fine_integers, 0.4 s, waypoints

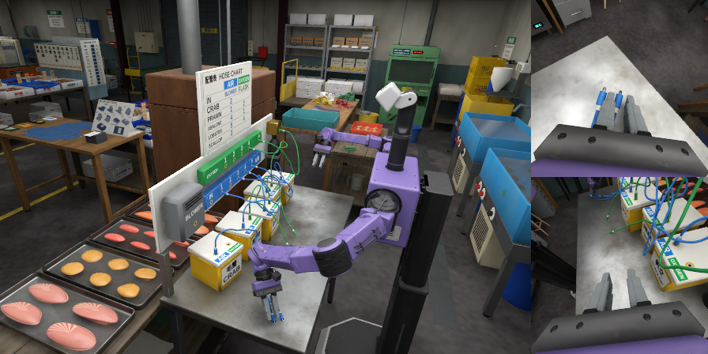R 428 -387 228, 7 76 -64, 100 -9 1, 28. L 356 488 20, -43 46 -77, 73 68 0, 20. Base. Camera 104 1255 929, 32 -84 -43, -93 -37 3
42759,-38726,22823,-17894,-16385,-8417,2819,35604,48809,1955,-9967,-22813,-3526,1988,0,0,0

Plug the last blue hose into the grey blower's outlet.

42734,-38659,22828,-17865,-16431,-8395,2820,35614,48797,2040,-9971,-22814,-3527,0,-3,-4,-1
